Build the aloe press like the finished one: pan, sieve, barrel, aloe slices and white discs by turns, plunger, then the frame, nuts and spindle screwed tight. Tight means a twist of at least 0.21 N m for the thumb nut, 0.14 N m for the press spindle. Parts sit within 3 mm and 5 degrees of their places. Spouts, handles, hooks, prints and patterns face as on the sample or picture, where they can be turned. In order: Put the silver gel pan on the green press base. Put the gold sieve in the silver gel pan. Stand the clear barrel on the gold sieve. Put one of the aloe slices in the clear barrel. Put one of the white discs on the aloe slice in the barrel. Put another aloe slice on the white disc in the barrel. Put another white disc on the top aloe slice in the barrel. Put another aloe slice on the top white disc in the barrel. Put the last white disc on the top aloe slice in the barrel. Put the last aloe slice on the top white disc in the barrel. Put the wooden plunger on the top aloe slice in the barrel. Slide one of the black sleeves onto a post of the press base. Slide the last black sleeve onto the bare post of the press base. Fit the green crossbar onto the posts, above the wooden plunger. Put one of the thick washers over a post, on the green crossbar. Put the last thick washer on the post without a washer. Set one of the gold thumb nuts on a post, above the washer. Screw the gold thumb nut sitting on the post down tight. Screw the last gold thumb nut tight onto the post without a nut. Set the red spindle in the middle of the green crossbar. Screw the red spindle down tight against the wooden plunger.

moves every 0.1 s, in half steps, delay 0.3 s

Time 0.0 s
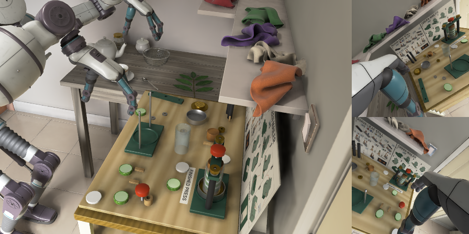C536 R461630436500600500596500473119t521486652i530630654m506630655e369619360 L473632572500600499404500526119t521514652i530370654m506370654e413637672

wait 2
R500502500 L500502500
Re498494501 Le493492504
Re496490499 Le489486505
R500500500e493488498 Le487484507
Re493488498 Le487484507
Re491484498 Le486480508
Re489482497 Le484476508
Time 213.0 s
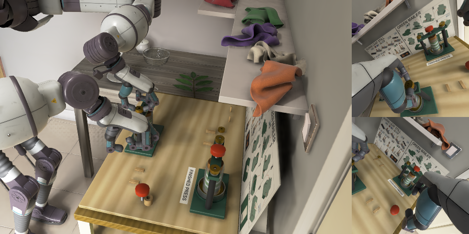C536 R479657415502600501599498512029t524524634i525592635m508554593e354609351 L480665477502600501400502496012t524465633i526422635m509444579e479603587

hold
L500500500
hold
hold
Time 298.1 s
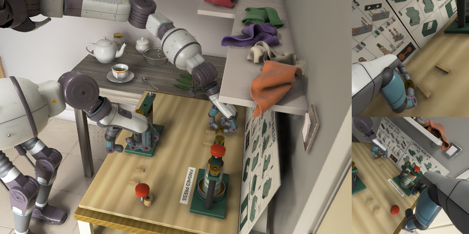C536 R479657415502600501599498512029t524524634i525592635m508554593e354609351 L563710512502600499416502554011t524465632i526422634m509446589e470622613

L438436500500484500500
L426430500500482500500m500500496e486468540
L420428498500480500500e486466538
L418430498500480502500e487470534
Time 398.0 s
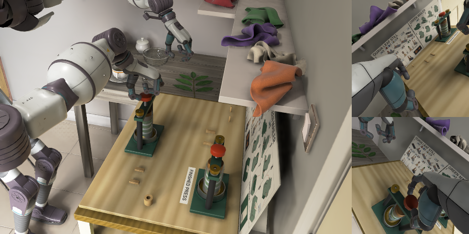C536 R483661493500600501598500522017t509533635i539585636m508556587e412620381 L514656566501600499416502555021t525471633i525413635m509445592e423599674

Rt504498499i497499500
Rt501497499i499503500
Rt500497499i500504500
Rt496498499i505502499
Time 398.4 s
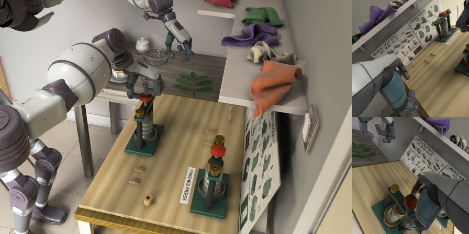C536 R483661492500600501598500521023t523529635i526589636m508556587e412620380 L514656566501600499416502555021t525471633i525413635m509445592e423599674

Rt487500500i512499500
Rt481504500i517494500
Rt483507500i515493500
Rt492508499i508492499
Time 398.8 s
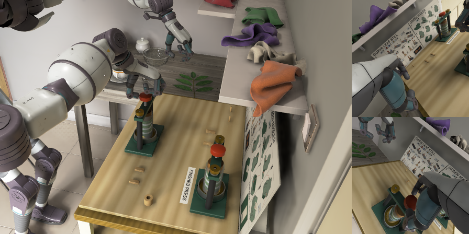C536 R483661493500600501598500522029t523525634i527592635m508556587e413620381 L514656567501600499416502555021t525471633i525413635m509445592e422599674

Rt501509499i500491499
Rt506510499i495490498
Rt508508499i495492498
Ri495494498
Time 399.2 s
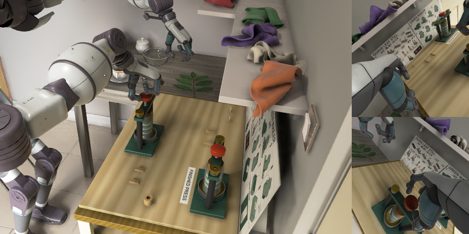C536 R483661493500600501598500522019t502531634i546585635m508556587e413620381 L514656567501600499416502555021t525471633i525413635m509445592e423599674

Rt508505498i494495497
Rt510505498i493496497
Rt512504498i492496497
Rt513503498i491495497
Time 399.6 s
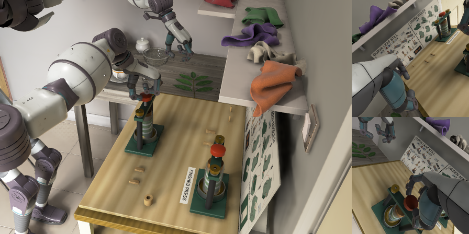C536 R483661493500600501598500521013t505535634i544580635m508556587e412620381 L514656566501600499416502555021t525471633i525413635m509445592e422598674

Rt513504497i490494497
Rt513504496i491492496
Rt511505496i493491496
Rt505497498i495499499
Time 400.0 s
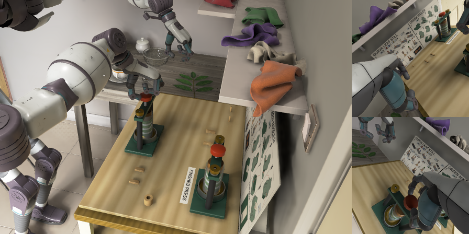C536 R483661492500600501598500521018t512533635i537587636m508556587e412620380 L514656566501600499416502555021t525471633i525413635m509445592e423599674

Rt502497499i498501500
Rt501496499i500503500
Rt498498500i503503500
Rt491500500i510501500
